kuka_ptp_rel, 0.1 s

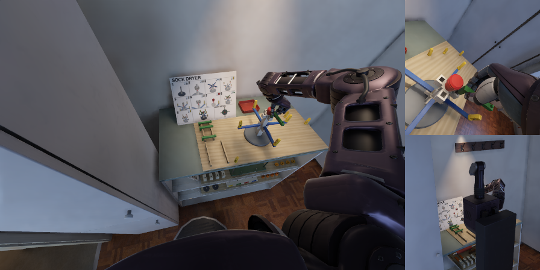R joints 103 49 -134 71 74 -79 119, 523 -457 245, -5 -4 -100, -4 -100 4, 7, tips 12 29 105, 20 48 105, 6 49 105, -9 35 47, -18 35 43. Torso joints 896. Base. Camera 124 -18 708, 59 -12 -80, -20 -98 0

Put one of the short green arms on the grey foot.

PTP_REL {A1 -0.21, A2 -0.17, A3 0.09, A4 -0.40, A5 0.15, A6 -0.01, A7 0.17}
GRIP(0.0)
